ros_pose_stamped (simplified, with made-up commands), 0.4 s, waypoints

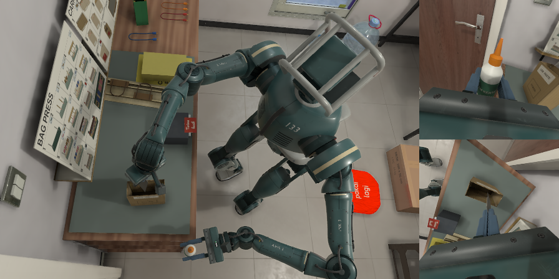R 596 -38 304, 13 -6 -99, 96 24 11, 0. L 577 216 163, 95 -30 -12, -30 -95 -1, 34. Base. Camera 654 249 1259, -29 -29 -91, -86 49 12
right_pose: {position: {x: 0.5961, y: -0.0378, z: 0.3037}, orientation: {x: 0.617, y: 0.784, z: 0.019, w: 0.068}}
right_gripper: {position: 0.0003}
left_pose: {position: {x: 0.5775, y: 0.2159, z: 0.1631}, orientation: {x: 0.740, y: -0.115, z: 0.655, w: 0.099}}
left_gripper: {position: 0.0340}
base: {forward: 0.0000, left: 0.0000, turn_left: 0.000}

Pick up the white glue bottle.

right_pose: {position: {x: 0.6135, y: -0.0449, z: 0.1909}, orientation: {x: 0.778, y: 0.617, z: 0.056, w: 0.105}}
right_gripper: {position: 0.0009}
left_pose: {position: {x: 0.5776, y: 0.2158, z: 0.1630}, orientation: {x: 0.740, y: -0.115, z: 0.655, w: 0.099}}
left_gripper: {position: 0.0295}
base: {forward: 0.0000, left: -0.0001, turn_left: 0.000}
